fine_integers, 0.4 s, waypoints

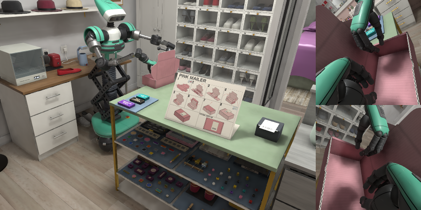R 614 -73 955, 7 11 -99, 56 82 13, 15, tips 16 33 124, 21 63 125, 4 62 125, -13 62 122, -27 64 109. L 629 62 959, 7 -13 -99, -39 91 -15, 15, tips 15 -32 124, 21 -61 125, 4 -62 125, -13 -62 122, -28 -65 109. Base. Camera 1798 -1555 1594, -55 71 -44, 79 62 3
61380,-7336,95480,9154,29580,1979,1475,1552,3254,12431,2091,6278,12533,402,6179,12525,-1290,6200,12176,-2739,6448,10949,62910,6201,95855,-6249,30264,-2224,1533,1515,-3154,12405,2130,-6150,12526,410,-6224,12506,-1253,-6248,12169,-2771,-6471,10917,0,0,0

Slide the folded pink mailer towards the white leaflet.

61870,-6764,94060,12613,27228,3363,1330,1546,3274,12462,2092,6103,12528,401,6047,12479,-1291,6162,12176,-2744,6424,10951,63415,5765,94486,-10041,28324,-3684,0,1601,-3935,12209,2092,-5715,12379,410,-5932,12442,-1261,-6222,12169,-2774,-6444,10917,0,-14,-5
